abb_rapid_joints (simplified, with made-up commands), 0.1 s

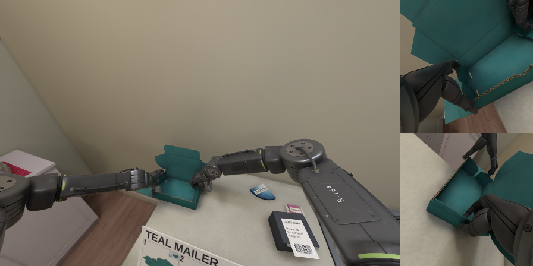R joints 88 23 -123 83 92 -27 -1, 536 -42 845, -6 -12 -99, 49 86 -14, 6, tips 12 28 104, 13 56 105, 5 37 57, -9 35 50, -18 34 46. L joints 86 40 -120 96 41 -37 71, 565 158 856, 0 0 -100, -96 29 0, 81, tips 6 1 105, 18 -110 89, 3 -113 90, -11 -111 88, -26 -105 71. Torso joints 759. Base. Camera 141 -8 1449, 83 -8 -55, -10 -100 0
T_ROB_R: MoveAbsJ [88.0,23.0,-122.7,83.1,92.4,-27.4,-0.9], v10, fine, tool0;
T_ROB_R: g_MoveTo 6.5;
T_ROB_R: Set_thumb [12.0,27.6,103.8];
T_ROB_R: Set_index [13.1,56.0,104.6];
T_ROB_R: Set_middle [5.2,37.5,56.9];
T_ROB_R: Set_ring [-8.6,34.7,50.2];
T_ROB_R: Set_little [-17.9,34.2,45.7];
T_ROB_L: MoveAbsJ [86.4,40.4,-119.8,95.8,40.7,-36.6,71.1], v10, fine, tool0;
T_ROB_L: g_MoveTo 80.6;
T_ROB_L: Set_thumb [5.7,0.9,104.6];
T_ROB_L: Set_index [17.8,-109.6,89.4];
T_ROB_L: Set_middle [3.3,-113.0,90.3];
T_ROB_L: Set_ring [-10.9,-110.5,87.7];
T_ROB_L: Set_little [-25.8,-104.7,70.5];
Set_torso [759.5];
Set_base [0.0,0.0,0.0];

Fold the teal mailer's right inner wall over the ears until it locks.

T_ROB_R: MoveAbsJ [87.7,22.9,-122.6,82.8,92.5,-27.4,-1.2], v20, fine, tool0;
T_ROB_R: g_MoveTo 0.3;
T_ROB_R: Set_thumb [15.0,49.6,94.8];
T_ROB_R: Set_index [16.0,36.0,97.1];
T_ROB_R: Set_middle [5.2,37.0,55.5];
T_ROB_R: Set_ring [-8.9,34.7,50.4];
T_ROB_R: Set_little [-17.5,34.2,45.7];
T_ROB_L: MoveAbsJ [86.5,40.1,-120.1,95.2,41.7,-36.3,70.4], v30, fine, tool0;
T_ROB_L: Set_thumb [5.2,-5.9,105.5];
T_ROB_L: Set_index [17.9,-109.6,89.4];
T_ROB_L: Set_middle [3.4,-110.0,92.3];
T_ROB_L: Set_ring [-10.8,-110.4,88.0];
T_ROB_L: Set_little [-25.5,-104.9,70.1];
